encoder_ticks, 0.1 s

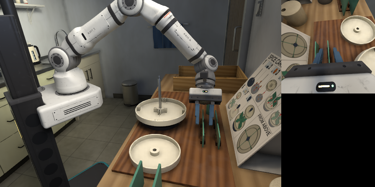R joints 55 55 83 -52 59 -51, 285 -590 81, -58 -34 -74, -51 86 0, 33. Torso joints 528. Base. Camera -226 -860 428, 60 71 -38, 74 -67 -8
2679,2674,2995,1459,2715,1467,33,528,0,0,2048

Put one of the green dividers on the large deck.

2685,2696,2992,1446,2700,1482,20,528,0,0,2048
